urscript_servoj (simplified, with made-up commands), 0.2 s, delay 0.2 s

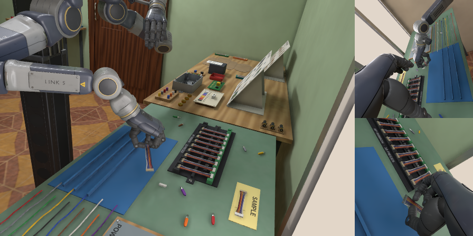R joints 102 67 -110 122 56 -48 7, 373 -284 76, 1 1 -100, 94 33 1, 3, tips 18 33 107, 18 58 108, 7 45 63, -10 43 56, -22 42 51. L joints 40 67 -48 131 95 -84 4, 289 22 317, 4 -25 -97, -17 95 -26, 96, tips 15 12 123, 21 -106 124, 4 -106 125, -13 -107 122, -28 -104 102. Torso joints 582. Base. Camera 487 -895 490, -6 90 -44, 98 12 12
right: servoj([1.7812, 1.1759, -1.9273, 2.1232, 0.9801, -0.8443, 0.1298])
right: rq_move(247)
right: set_thumb([0.018, 0.033, 0.107])
right: set_index([0.018, 0.058, 0.108])
right: set_middle([0.007, 0.045, 0.063])
right: set_ring([-0.010, 0.043, 0.056])
right: set_little([-0.022, 0.042, 0.051])
left: servoj([0.7018, 1.1720, -0.8333, 2.2803, 1.6585, -1.4741, 0.0653])
left: rq_move(0)
left: set_thumb([0.015, 0.012, 0.123])
left: set_index([0.021, -0.106, 0.124])
left: set_middle([0.004, -0.106, 0.125])
left: set_ring([-0.013, -0.107, 0.122])
left: set_little([-0.028, -0.104, 0.102])
set_torso([0.582])
set_base([0.000, 0.000, 0.0000])

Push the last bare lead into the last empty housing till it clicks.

right: servoj([1.7473, 1.0467, -1.8158, 1.9638, 0.7127, -0.9737, 0.4886])
right: rq_move(255)
right: set_thumb([0.018, 0.040, 0.102])
right: set_index([0.019, 0.051, 0.104])
right: set_middle([0.007, 0.044, 0.063])
right: set_ring([-0.011, 0.043, 0.056])
